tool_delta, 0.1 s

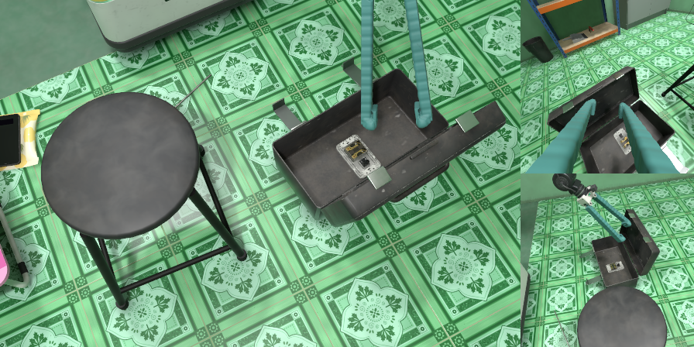R 241 990 540, 15 78 -61, -96 26 10, 78. Camera 1315, -4 92 39, 100 4 0

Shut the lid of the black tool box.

R518485494497500518500
